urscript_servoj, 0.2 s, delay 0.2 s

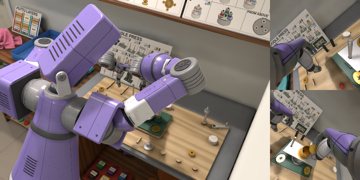R joints -33 142 51 124 64 -59 94, 482 -114 238, 0 -1 -100, 100 -1 0, 37, tips 15 20 125, 23 72 125, 6 72 125, -10 42 56. L joints 104 36 -93 105 48 -69 70, 547 67 160, 0 0 -100, -99 14 0, 58, tips 15 -10 124, 24 -83 125, 7 -83 125, -10 -41 66. Torso joints 472. Base. Camera -414 -585 1100, 65 39 -65, 52 -85 1
servoj([-0.5843, 2.4784, 0.8892, 2.1664, 1.1119, -1.0347, 1.6428]) # right
rq_move(158) # right
set_thumb([0.015, 0.020, 0.125]) # right
set_index([0.023, 0.072, 0.125]) # right
set_middle([0.006, 0.072, 0.125]) # right
set_ring([-0.010, 0.042, 0.056]) # right
servoj([1.8176, 0.6313, -1.6248, 1.8352, 0.8400, -1.2042, 1.2201]) # left
rq_move(102) # left
set_thumb([0.015, -0.010, 0.124]) # left
set_index([0.024, -0.083, 0.125]) # left
set_middle([0.007, -0.083, 0.125]) # left
set_ring([-0.010, -0.041, 0.066]) # left
set_torso([0.472])
set_base([0.000, 0.000, 0.0000])

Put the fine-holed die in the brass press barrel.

servoj([-0.7476, 2.4765, 0.9735, 2.1400, 0.9924, -1.0896, 1.6749]) # right
rq_move(196) # right
set_thumb([0.015, 0.029, 0.123]) # right
set_index([0.023, 0.068, 0.124]) # right
set_middle([0.007, 0.067, 0.124]) # right
set_ring([-0.010, 0.043, 0.056]) # right
servoj([1.8189, 0.6329, -1.6237, 1.8360, 0.8417, -1.2038, 1.2189]) # left
rq_move(101) # left
